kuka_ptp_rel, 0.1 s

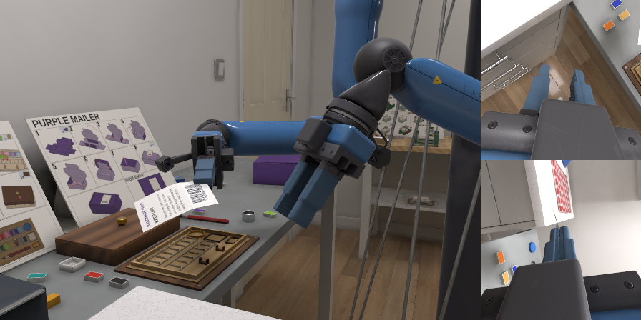R joints 4 -6 98 -101 72 8, 478 -32 199, 37 91 -16, 10 14 99, 0. L joints -23 -20 135 -13 -82 21, 408 132 190, 58 0 -82, 0 -100 0, 30. Torso joints 762. Base. Camera 673 609 361, -37 -91 -19, -93 37 0

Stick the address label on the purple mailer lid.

R: PTP_REL {A1 -0.09, A2 0.06, A3 -0.07, A4 -0.05, A5 -0.09, A6 0.03}
L: PTP_REL {A1 0.19, A2 0.03, A3 -0.06, A4 0.13, A5 0.05, A6 -0.14}
SET_base({forward -9.9, left -17.3, turn_left -1.00})
